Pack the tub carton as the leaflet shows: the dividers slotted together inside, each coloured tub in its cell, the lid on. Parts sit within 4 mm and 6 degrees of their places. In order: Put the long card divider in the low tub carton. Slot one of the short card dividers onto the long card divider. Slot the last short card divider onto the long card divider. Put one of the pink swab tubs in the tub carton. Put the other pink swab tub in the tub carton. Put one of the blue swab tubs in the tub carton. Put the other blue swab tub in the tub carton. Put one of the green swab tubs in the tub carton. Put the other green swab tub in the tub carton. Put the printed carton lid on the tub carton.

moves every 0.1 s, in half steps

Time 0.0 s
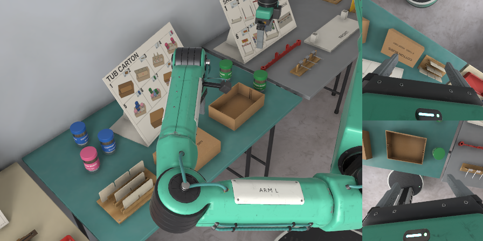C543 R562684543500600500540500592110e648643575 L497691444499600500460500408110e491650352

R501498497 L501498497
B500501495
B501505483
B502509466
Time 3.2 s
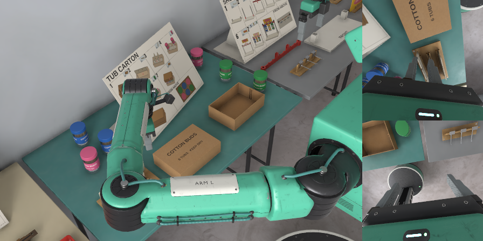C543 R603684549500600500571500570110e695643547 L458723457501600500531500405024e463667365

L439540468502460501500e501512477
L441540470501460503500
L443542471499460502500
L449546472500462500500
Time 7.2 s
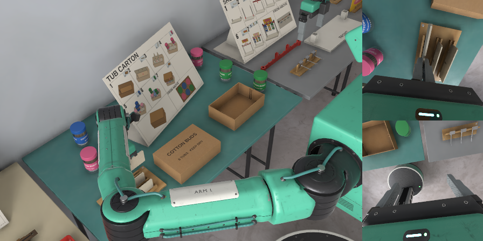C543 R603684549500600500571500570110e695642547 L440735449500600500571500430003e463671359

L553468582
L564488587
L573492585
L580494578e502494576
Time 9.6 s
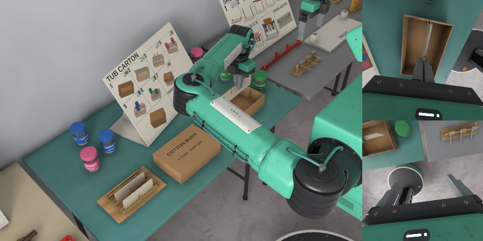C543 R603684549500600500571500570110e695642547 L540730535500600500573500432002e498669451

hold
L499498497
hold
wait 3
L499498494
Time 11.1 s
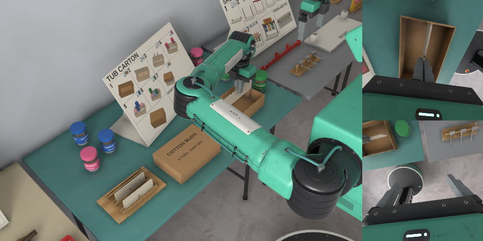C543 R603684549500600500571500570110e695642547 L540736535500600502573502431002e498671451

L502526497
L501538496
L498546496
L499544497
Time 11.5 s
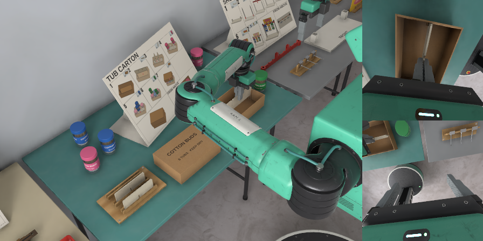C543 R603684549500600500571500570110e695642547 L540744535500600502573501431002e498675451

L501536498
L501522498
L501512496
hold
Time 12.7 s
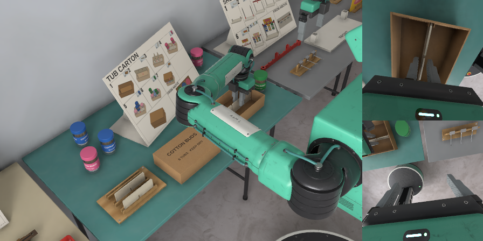C543 R603684549500600500571500570110e695642547 L540749535500600502573501431020e499679452

L501474498
L497452493500500500504
L476440474
L453442451
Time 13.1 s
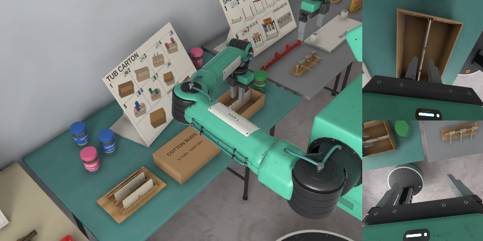C543 R603684549500600500571500571110e695642547 L537740532500600502573501431024e496674450

L432460432500500500500
L421480420
L419492416
L417494415
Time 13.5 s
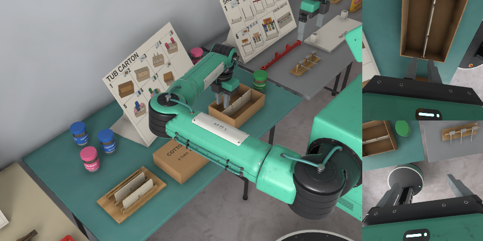C543 R603684549500600500571500571110e695642547 L523736518500600502573502431024e482671434

L417494415e443492413
L417494415497502501500e450490413
L419494416e455490409
L419496416
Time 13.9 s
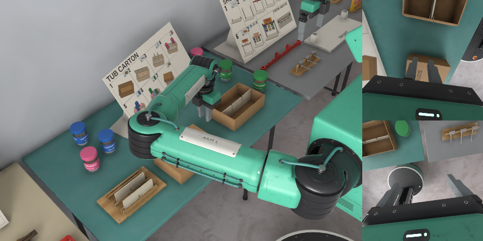C543 R603685549500600500571500570110e695643547 L504735498500600501572501431024e471668415

L417494415
L417494415
L417494415
L417496415
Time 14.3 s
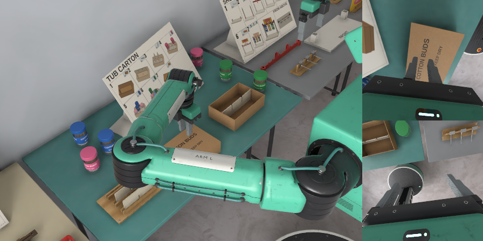C543 R603684549500600500571500570110e695643546 L487734481500600501572501431024e464669393

L419496416e486500406
L419494416498502499500e492496412
L419494416e497498416
L419496416e501500416
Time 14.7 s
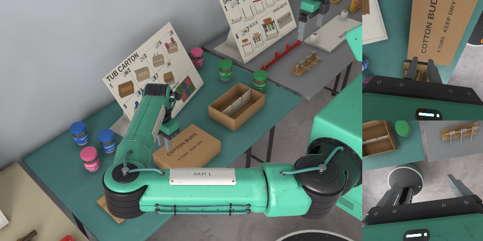C543 R603685549500600500571500570110e695642547 L470733463500600501571500430024e462668373

L418496418
L418494418
L422500418499500502500
L430506426
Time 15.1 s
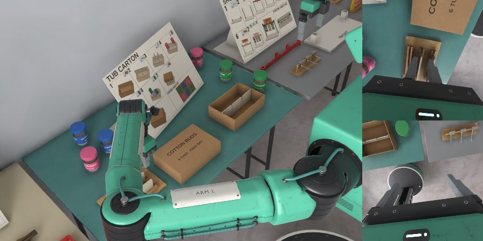C543 R603684549500600500571500570110e695643547 L453733446500600501571500430024e464669356

L448518445
L468524466
L484518484
hold
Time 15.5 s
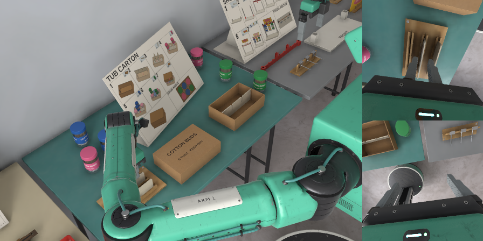C543 R603684549500600500571500570110e695643547 L447737440500600500571500430024e465671349

hold
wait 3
L502498501
hold
L503498499
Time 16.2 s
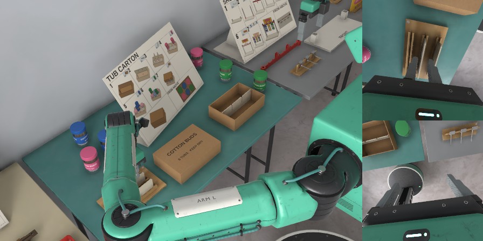C543 R603684549500600500571500570110e695643547 L447737441500600500571500430024e465671350

hold
hold
L503512499498502499500
L503528499
L504542498
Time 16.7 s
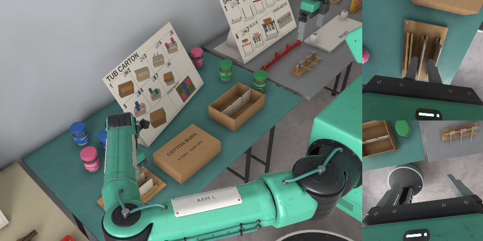C543 R603684549500600500571500570110e695643547 L447740441500600499571499429024e465672350

L502544497e498510511
L501536498e498506511
L501522498
L501510498
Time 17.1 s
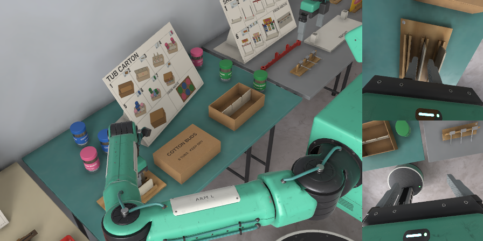C543 R603684549500600500571500570110e695642547 L447748440500600499571499429024e465674351

L501502498
hold
L501498498500500500476
hold
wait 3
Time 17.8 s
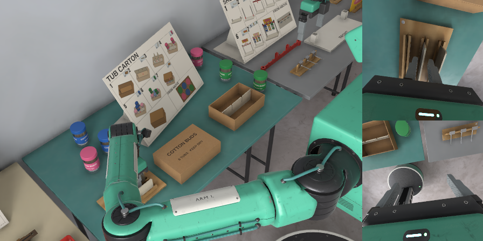C543 R603684549500600500571500570110e695642547 L447748440500600499571499429021e465674351

hold
hold
L504498498
L504494498
L504476498
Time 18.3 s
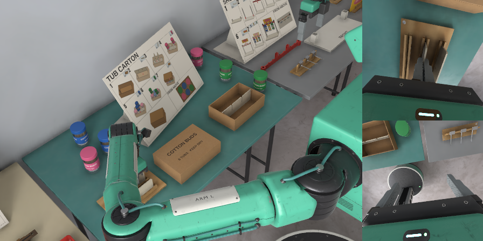C543 R603684549500600500571500570110e695642547 L447748441500600500571500429002e465674351

L506450499
L511424505500510500500
L522410517500520500500
L547426541500530500500
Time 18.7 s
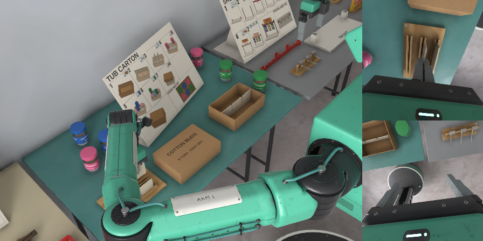C543 R603684549500600500571500571110e695642547 L449734442500600500566500425002e465670351

L569454562498536499500e490480558
L582478572498538499500e489480573
L582488575500538500500
L585492574501538498500
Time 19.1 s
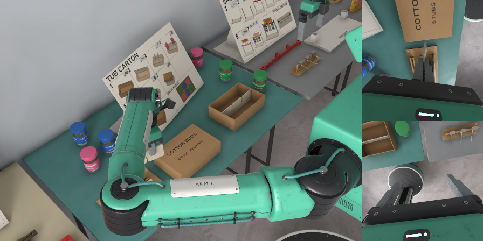C543 R603685549500600500571500570110e695643547 L464728457500600499544499410002e463666364

L586492576501538498500
L585496574503538499500
L586496576503540499500e506492594
L586494576501540498500
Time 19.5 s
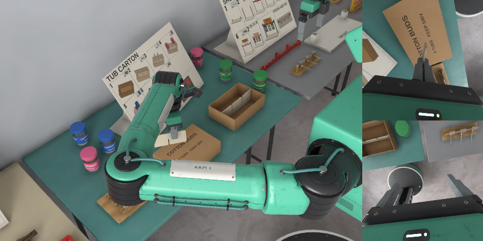C543 R603684549500600500571500570110e695643547 L482727473500600499517499401002e463666383

L585492574500538500500
L585494574503538499500
L585494574503538499500
L583494573501538498500
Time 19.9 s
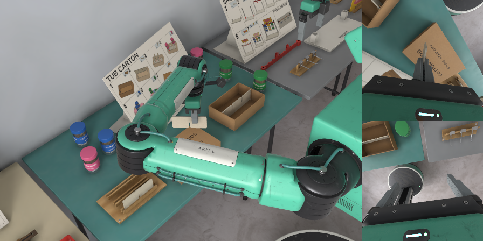C543 R603684549500600500571500570110e695643547 L499726489500600499489499401002e467665403

L585494574500538500500
L585494574502538501500e543496597
L585494574503540499500e548494593
L583494573503540499500e551500588
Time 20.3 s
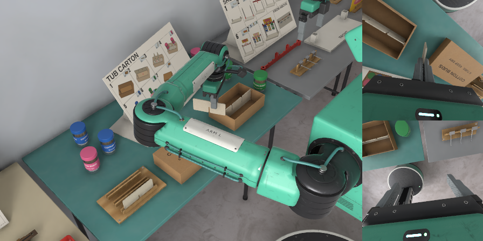C543 R603684549500600500571500571110e695642547 L515725504499600499465499406002e475664423

L583498573501538498500
L578510570501536498500
L571524560503534499500
L548534540503528499500
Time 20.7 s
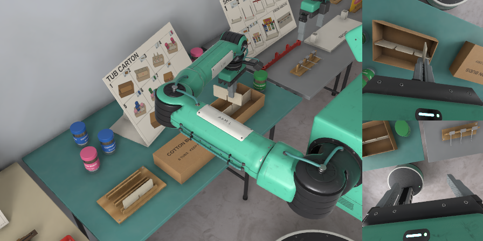C543 R603684549500600500571500570110e695642547 L533727521500600499438500421002e487667440

L525536520502520501500
L507526504502510501500
hold
L499498497
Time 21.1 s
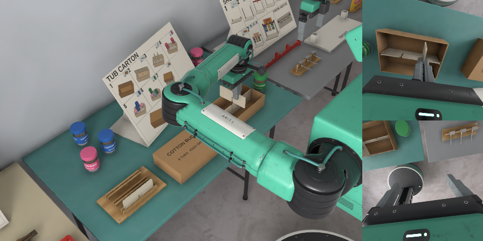C543 R603684549500600500571500571110e695642547 L537733524500600500431500427002e490670444

hold
hold
hold
L499498494
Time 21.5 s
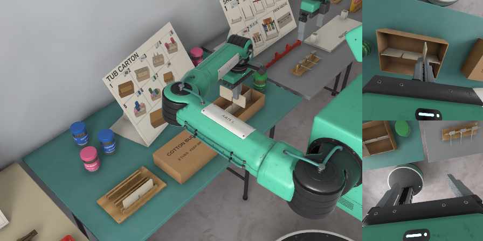C543 R603684549500600500571500570110e695642547 L537733524500600500431500427002e490670444

hold
hold
hold
L497502498502500504500
L494508498506502509500
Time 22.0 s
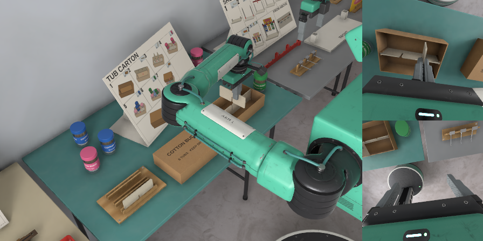C543 R603684549500600500571500570110e695642547 L536733524499600500431499427002e490670443

L497514498
L499518497
L499522497
L499524497
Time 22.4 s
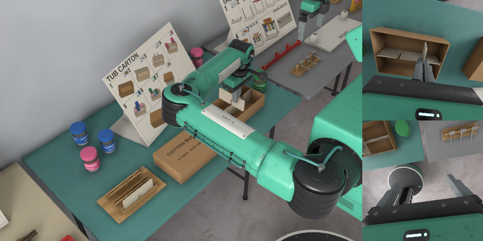C543 R603684549500600500571500570110e695642547 L536737524496600502431499428002e490671443

L499530497
L502534497
L501532498
L499528497
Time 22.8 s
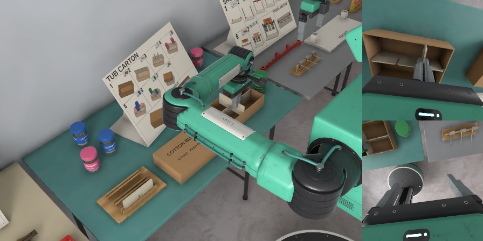C543 R603684549500600500571500570110e695642547 L536744524496600502431499428002e490675444

L499526497
L499522497
L501516498
L501512498
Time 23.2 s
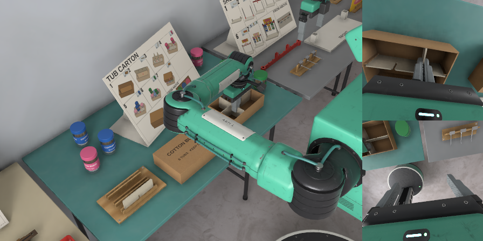C543 R603684549500600500571500571110e695642547 L536748524496600502431499428002e491677444

hold
hold
hold
L501504496502500501518
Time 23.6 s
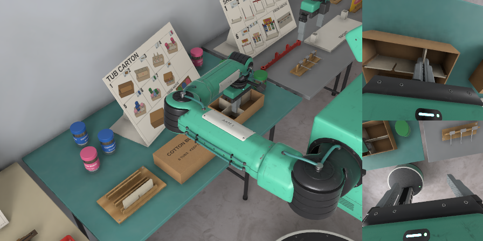C543 R603684549500600500571500570110e695642547 L536749524496600502431499428002e491678444

hold
hold
hold
L499484497
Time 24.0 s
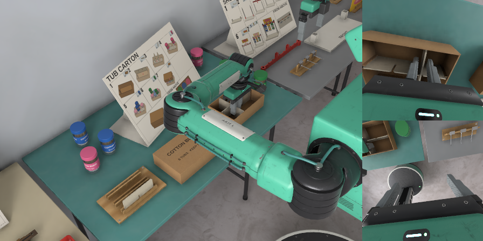C543 R603684549500600500571500570110e695642547 L536750524495600502431499428020e491678444

L499464497
L489446488500492500504
L471440468500480500500
L451448445500470500500
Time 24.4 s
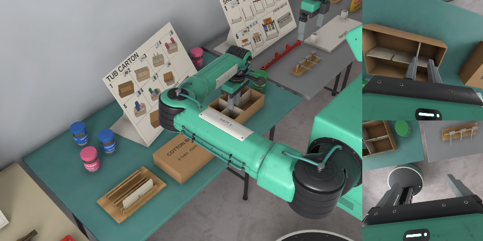C543 R603684549500600500571500571110e695642547 L532739520495600502438499422024e488673441

L437468428498464499500
L429484420498462499500
L427492419499462497500e447488418
L427494419499462497500
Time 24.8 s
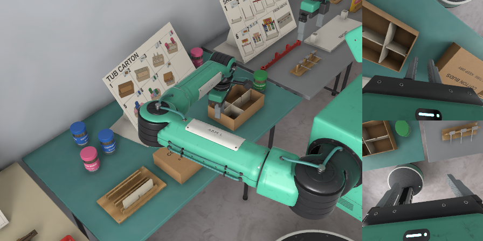C543 R603684549500600500571500570110e695643547 L517736503496600501461500408024e476669425

L430494418498462499500
L428494417498462499500
L427494419498462499500
L427494419498462499500
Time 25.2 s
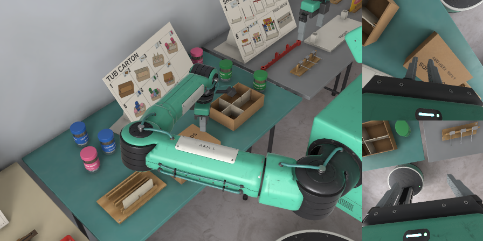C543 R603684549500600500571500570110e695643546 L502735487497600500488499401024e467668405

L427494419498462499500
L429494420500462500500
L427494419500462500500e484498402
L427494419500462500500e490494404
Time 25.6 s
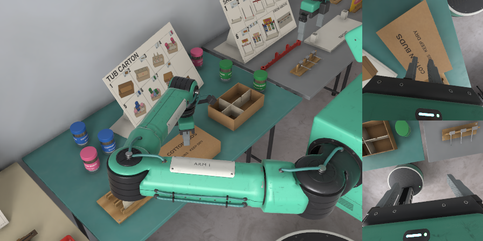C543 R603684549500600500571500570110e695642547 L489734472498600499512500401024e463668384

L429494420500462500500e495498407
L429496420499464497500e500506411
L429494420499464497500e505502411
L429496420500462500500e509500412
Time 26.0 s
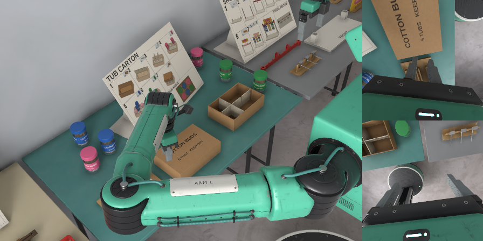C543 R603684549500600500571500570110e695642547 L472733453500600500542500409024e463668364

L429494420500462500500
L430496421500462500500
L434502426500464500500
L445514439500470500500
